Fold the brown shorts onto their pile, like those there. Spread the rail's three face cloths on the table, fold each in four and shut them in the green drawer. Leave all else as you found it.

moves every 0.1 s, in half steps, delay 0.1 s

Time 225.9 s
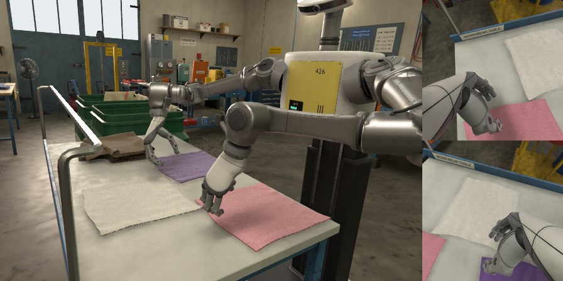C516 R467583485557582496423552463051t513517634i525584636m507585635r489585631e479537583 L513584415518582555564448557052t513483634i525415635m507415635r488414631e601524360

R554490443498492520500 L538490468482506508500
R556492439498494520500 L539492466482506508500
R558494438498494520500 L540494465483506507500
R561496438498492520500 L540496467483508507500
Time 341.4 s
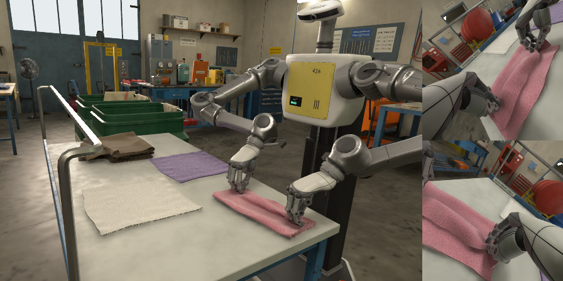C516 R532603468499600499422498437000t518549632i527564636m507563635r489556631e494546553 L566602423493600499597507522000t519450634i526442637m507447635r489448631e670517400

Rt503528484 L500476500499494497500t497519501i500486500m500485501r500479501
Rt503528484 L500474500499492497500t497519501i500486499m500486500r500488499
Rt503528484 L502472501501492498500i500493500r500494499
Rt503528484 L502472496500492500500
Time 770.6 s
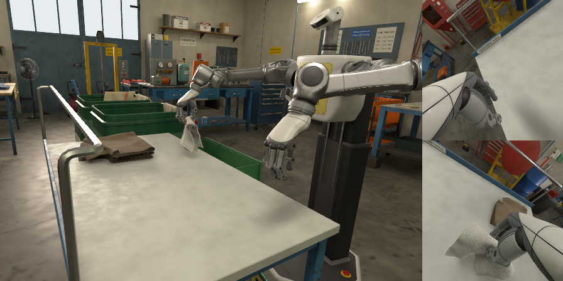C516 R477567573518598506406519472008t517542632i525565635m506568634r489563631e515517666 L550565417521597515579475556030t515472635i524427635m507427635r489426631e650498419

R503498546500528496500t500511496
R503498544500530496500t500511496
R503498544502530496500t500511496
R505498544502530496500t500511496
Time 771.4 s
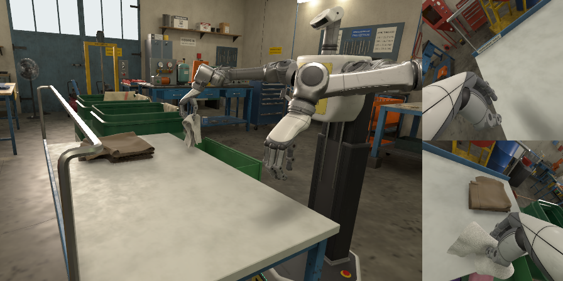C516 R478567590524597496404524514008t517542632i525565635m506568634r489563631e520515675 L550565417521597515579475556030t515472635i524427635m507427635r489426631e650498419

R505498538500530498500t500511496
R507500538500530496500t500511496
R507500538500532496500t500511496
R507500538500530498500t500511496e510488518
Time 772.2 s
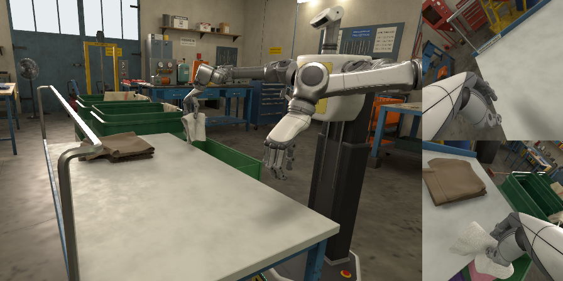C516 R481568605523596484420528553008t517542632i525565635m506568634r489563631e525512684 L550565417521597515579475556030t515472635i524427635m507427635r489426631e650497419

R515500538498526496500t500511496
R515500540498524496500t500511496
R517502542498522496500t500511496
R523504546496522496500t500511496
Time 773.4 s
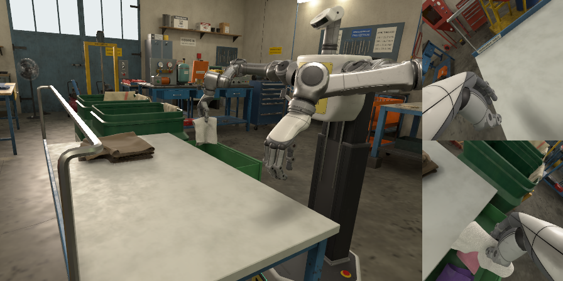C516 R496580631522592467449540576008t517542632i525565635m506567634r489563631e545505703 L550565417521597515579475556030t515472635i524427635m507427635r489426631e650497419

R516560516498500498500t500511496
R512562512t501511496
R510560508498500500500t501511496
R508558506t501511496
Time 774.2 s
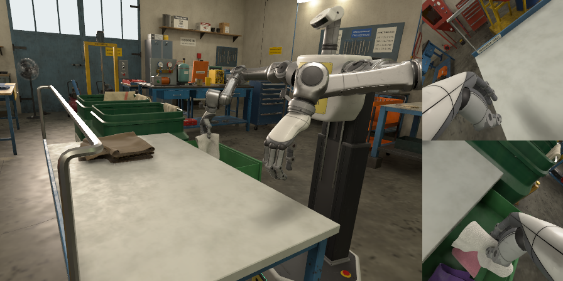C516 R500604634524590465450543575008t517542632i525565635m506567634r489563631e546517703 L550565417521597515579475556030t515472635i524427635m507427635r489426631e650498419

R502546502t501511496
R504546502t501511496
R502546502t501511496
R502530502t501511496
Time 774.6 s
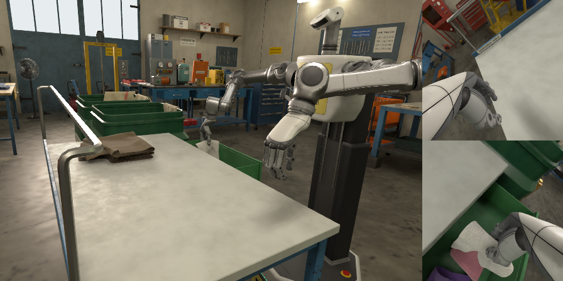C516 R500614634524590464450543575008t517542632i525565635m506567634r489563631e546524702 L550565417521597515579475556030t515472635i524427635m507427635r489426631e650498419

Rt501511496
R502498500498500500500t501511496
Rt501511496
Rt501511496
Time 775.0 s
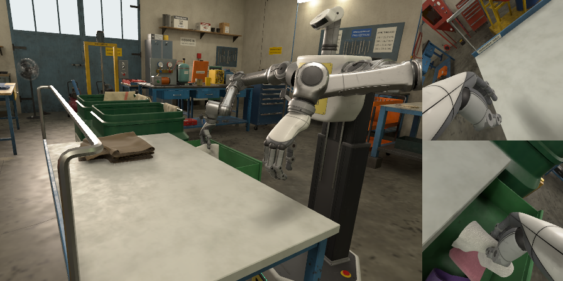C516 R500617634524590464450544575008t517542632i525565635m506567634r489563631e546525702 L550565417521597515579475556030t515472635i524427635m507427635r489426631e650498419

Rt501511496
Rt501511496
R500498500500502500500t501511496
R500498498t501511496
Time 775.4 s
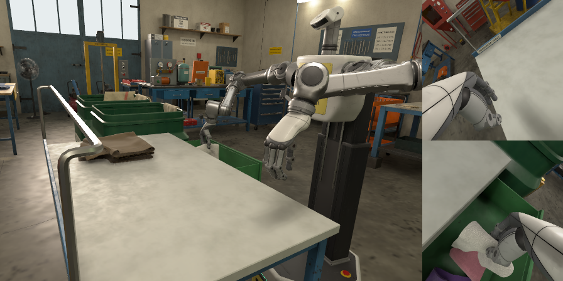C516 R500617634524590464450544575008t517542632i525565635m506567634r489563631e546525702 L550565417521597515579475556030t515472635i524427635m507427635r489426631e650498419

Rt501511496
Rt501511496
Rt501511496
Rt501511496
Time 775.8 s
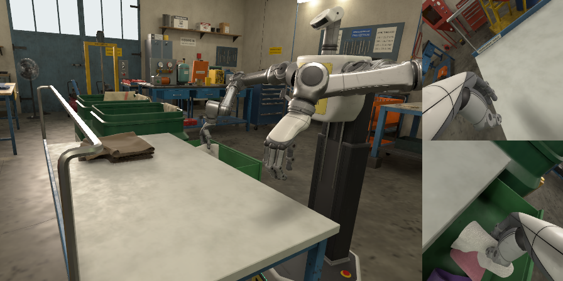C516 R500617634524590463450544575008t517542632i525565635m506567634r489563631e546525702 L550565417521597515579475556030t515472635i524427635m507427635r489426631e650498419

Rt501511496
Rt501511496
Rt501511496
Rt501511496
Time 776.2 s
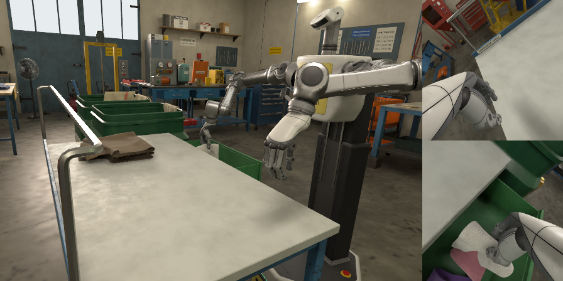C516 R500617634524590463450544575008t517542632i525565635m506567634r489563631e546525702 L550565417521597515579475556030t515472635i524427635m507427635r489426631e650498419

Rt501511496
Rt501511496
Rt501511496
Rt501511496
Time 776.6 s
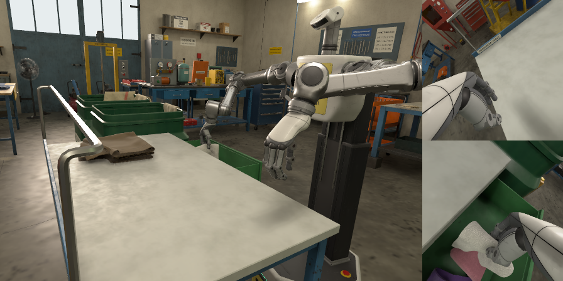C516 R500617634524590463450544575008t517542632i525565635m506567634r489563631e546525702 L550565417521597515579475556030t515472635i524427635m507427635r489426631e650498419

Rt501511496
Rt501511496
Rt501511496
Rt501511496
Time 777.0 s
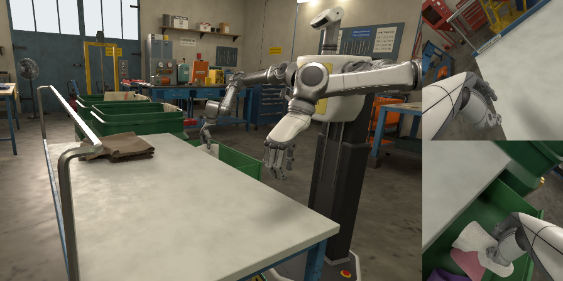C516 R500617634524590463450544575008t517542632i525565635m506567634r489563631e546525702 L550565417521597515579475556030t515472635i524427635m507427635r489426631e650498419

R502502502t501511496
R500506504t501511496
R498512508t501511496
R496516510498500498500t501511496
R494518510t501511496
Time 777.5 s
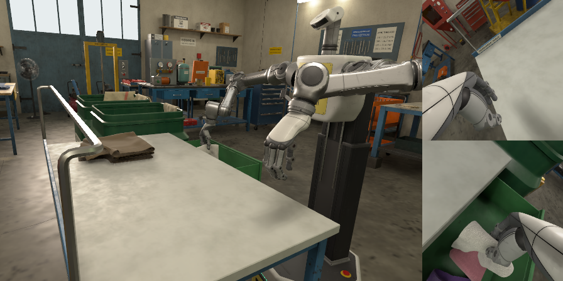C516 R499619635524590463450544575008t517542632i525565635m506567634r489563631e547526702 L550565417521597515579475556030t515472635i524427635m507427635r489426631e650498419

R494518512498500498500t501511496
R494518514498500498500t501511496
R492518516496500498500t501511496
R490518516t501511496
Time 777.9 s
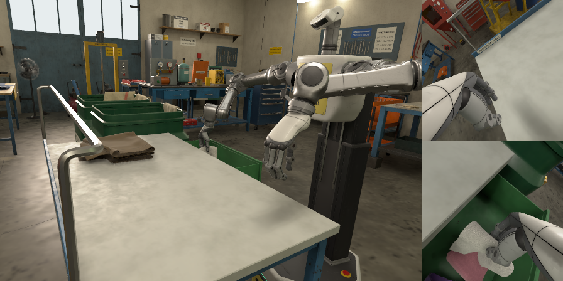C516 R498623637526589462451546574008t517542632i525565635m506567634r489563631e547528702 L550565417521597515579475556030t515472635i524427635m507427635r489426631e650498419

R488518518496500498500t501511496
R486516522496500498500t501511496
R486516526496500498500t501511496
R486516526496500498500t501511496
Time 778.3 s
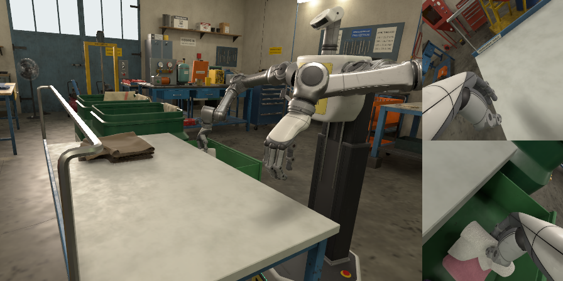C516 R495627641528587459452549572008t517542632i525565635m506567634r489563631e547528702 L550565417521597515579475556030t515472635i524427635m507427635r489426631e650498419

R484516526494500498500t501511496
R484516526496500498500t501511496
R486518524496500498500t501511496
R488520522496500498500t501511496
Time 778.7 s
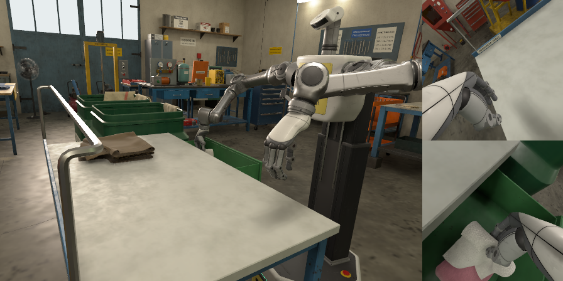C516 R492631647530585456452553570008t517542632i525565635m506567634r489563631e548529702 L550565418521597515579475556030t515472635i524427635m507427635r489426631e650498419

R488522522496502498500t501511496
R488522520498500498500t501511496
R490520520498500498500t501512496
R490520518498500498500t501512496e492508490
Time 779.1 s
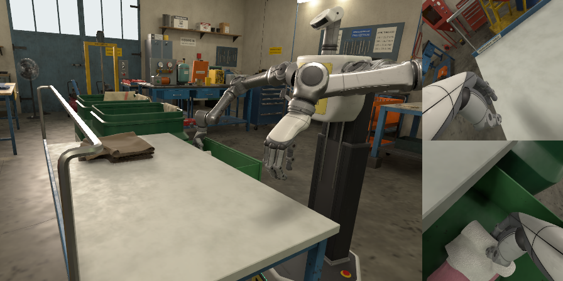C516 R489636651531583454454556569008t517542633i525565635m506567634r489563631e547532701 L550565418521597515579475556030t515472635i524427635m507427635r489426631e650498419

R490520518t501512496
R490518516498500500500t501512496
R492518514t501512496r500499500
R494516514498502500500t501512496
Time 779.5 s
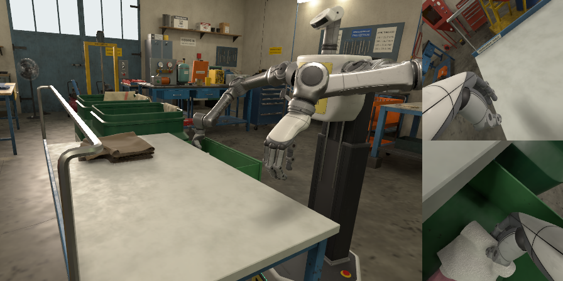C516 R487640654532582452454558568008t517542633i525565635m506567634r489563631e546534700 L550565418521597515579475556030t515472635i524427635m507427635r489426631e650498419

R494516514t501512496i499491498m500497500
R496514512498500498500t501512496
R496514508t501512495m500497499r500499500
R496510506t501514495i499490497m500496499r500498500
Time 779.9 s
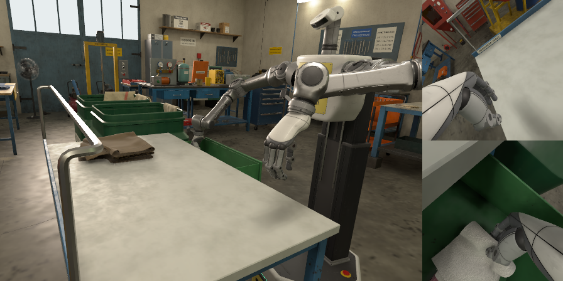C516 R485644657533581451455559567007t517542633i525564635m506567635r489563631e546536698 L550565418521597515579475556030t515472635i524427635m507427635r489426631e650498419

R500504504t501514495
Rt501514495
Rt501514495
Rt501514495
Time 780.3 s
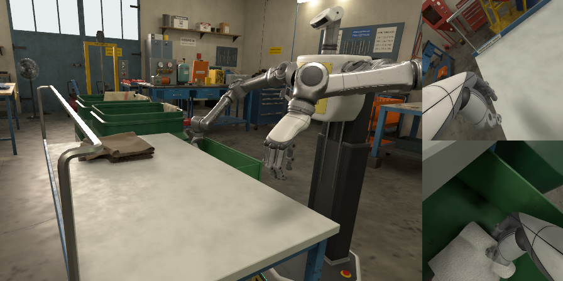C516 R485645658533581451455559567007t517541633i525564635m506566635r489562631e546537698 L550565418521597515579475556030t515472635i524427635m507427635r489426631e650497419

R500498500502500502500t501514495
R500500502504500504500t501514495
R500502504506500504500t501514495
R500502504506500506500t501514495
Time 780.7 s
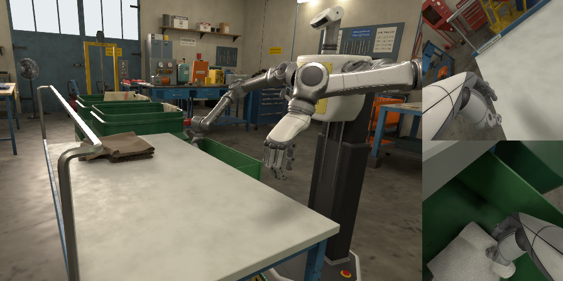C516 R485646658532583453454556569007t517542633i525564635m506566635r489562631e546537698 L550565418521597515579475556030t515472635i524427635m507427635r489426631e650498419

R498504504508500506500t501514495
R498506506510500506500t501514495r500499500
R498506504510500508500t501514495
R498506506510500508500t501514495
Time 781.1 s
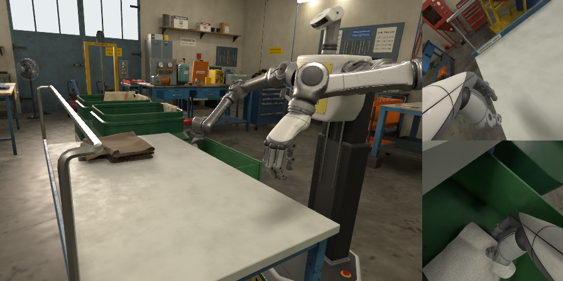C516 R484647659528587459452549572007t517542633i525564635m506566635r489561632e546538698 L550565418521597515579475556030t515472635i524427635m507427635r489426631e650498419

R498508506510500508500t501514495
R496508506510500508500t501514495
R496508506510500508500t501514495
R496506508510500508500t501514495
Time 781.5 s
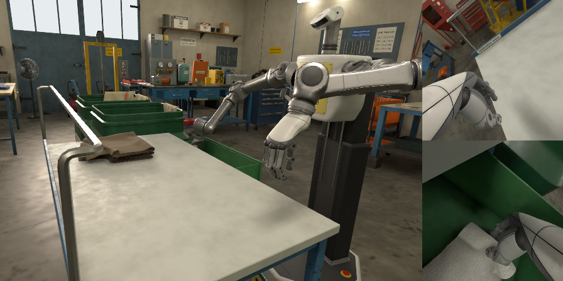C516 R483649661523591466449541576007t517542633i525565636m506566635r489561632e547540697 L550565418521597515579475556030t515472635i524427635m507427635r489426631e650498419

R498506506510500508500t501514495m500496498
R498506504508500508500t501514495
R500506504508500506500t501514495
R500504504508502506500t501514495
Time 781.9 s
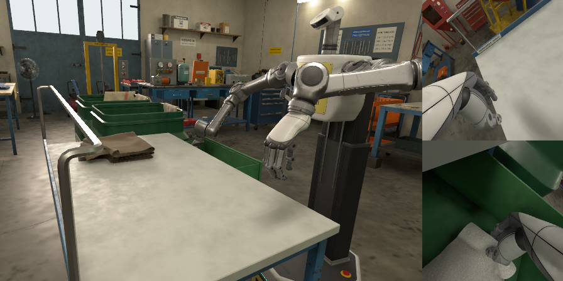C516 R482651662519594471448535578007t517543633i525565636m506566635r489561632e547542697 L550565418521597515579475556030t515472635i524427635m507427635r489426631e650498419

R500502504506500504500t501513495
Rt501513495
Rt501513495
R502498500t501513495
Rt501513495
Rt501511496i498491497m500497499
R502498500502500502500t499501499i499498498m500501499r500506500
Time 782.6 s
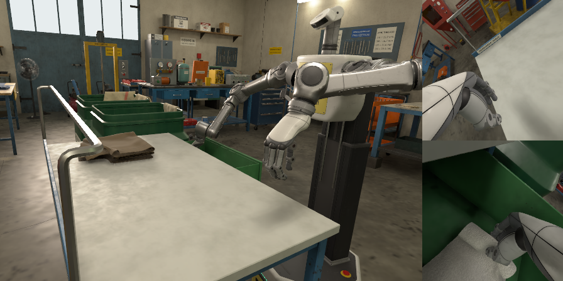C516 R481651663517595474447531579006t517543633i525565636m506566635r489561632e548543696 L550565418521597515579475556030t515472635i524427635m507427635r489426631e650498419

R502498500504500502500t498488501i499507500m500507500r500509499
R502498500504500504500t497483501i500510500m500509500r500514500
R502498500504500504500t497482501i500510500m500509500
R502498502504502504500t498490500m500504500
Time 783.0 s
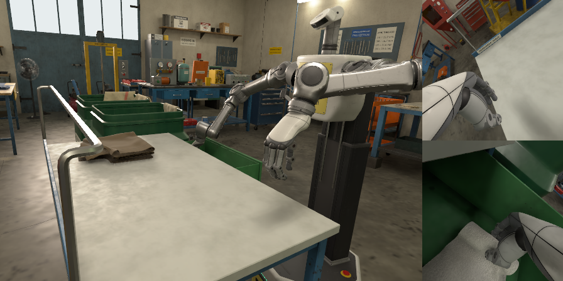C516 R481651663516596476447529580022t516534634i525571636m507572635r489570631e548544696 L550565417521597515579475556030t515472635i524427635m507427635r489426631e650498419

R502498502504500502500t499497500i500502500
R502498500504500502500t500501500
R500498500504500504500
R500498500504500504500
